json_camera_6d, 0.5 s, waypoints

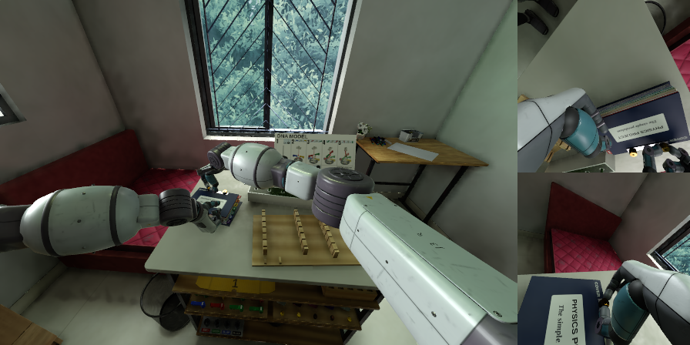R -234 84 847, 1 85 53, -66 -39 64, 4, tips 24 40 133, 26 76 135, 9 54 92. L -168 144 706, 25 -28 93, -19 -95 -24, 0, tips 22 -43 153, 24 -73 155, 9 -54 93. Base. Head 0 32. Camera 572, 0 -85 -53
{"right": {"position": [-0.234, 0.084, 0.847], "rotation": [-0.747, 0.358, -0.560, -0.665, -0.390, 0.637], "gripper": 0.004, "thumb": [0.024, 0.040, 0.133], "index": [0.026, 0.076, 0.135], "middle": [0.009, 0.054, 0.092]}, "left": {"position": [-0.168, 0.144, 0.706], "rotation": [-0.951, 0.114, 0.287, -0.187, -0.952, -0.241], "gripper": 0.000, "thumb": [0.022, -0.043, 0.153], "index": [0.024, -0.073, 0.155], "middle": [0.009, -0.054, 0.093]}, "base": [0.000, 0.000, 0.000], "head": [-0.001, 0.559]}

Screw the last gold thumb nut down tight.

{"right": {"position": [-0.234, 0.085, 0.846], "rotation": [-0.992, 0.069, -0.109, -0.129, -0.521, 0.844], "gripper": 0.000, "thumb": [0.027, 0.059, 0.124], "index": [0.030, 0.059, 0.126], "middle": [0.009, 0.054, 0.083]}, "left": {"position": [-0.169, 0.151, 0.710], "rotation": [-0.952, 0.115, 0.285, -0.188, -0.952, -0.242], "gripper": 0.008, "thumb": [0.022, -0.043, 0.153], "index": [0.022, -0.088, 0.158], "middle": [0.008, -0.054, 0.093]}, "base": [0.000, 0.000, 0.000], "head": [-0.002, 0.562]}
